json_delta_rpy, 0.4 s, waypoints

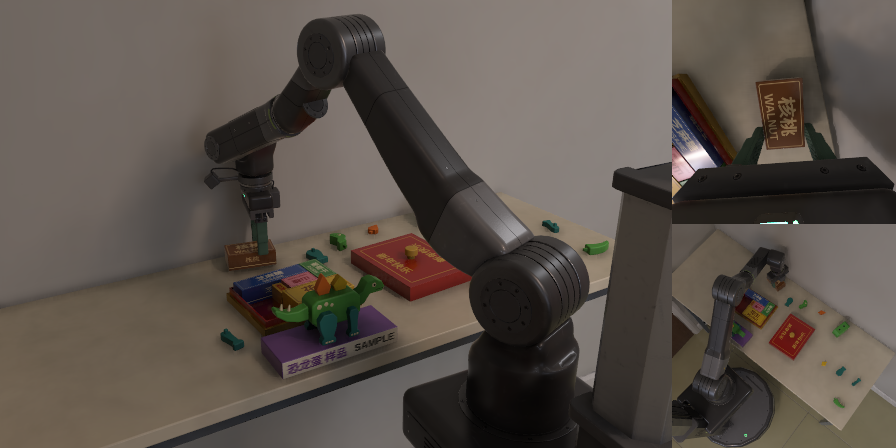R 681 168 898, 0 0 -100, 99 -15 0, 57. Base. Camera -535 548 1457, 84 -38 -38, -42 -91 -2

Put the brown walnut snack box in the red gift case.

{"arm": {"position": {"x": -9.2, "y": 2.9, "z": 40.5}, "rotation": {"roll": -0.1, "pitch": 0.0, "yaw": 11.3}, "grip": 0.47}, "base": {"forward": 0.0, "left": -0.2, "turn_left": 0.0}}
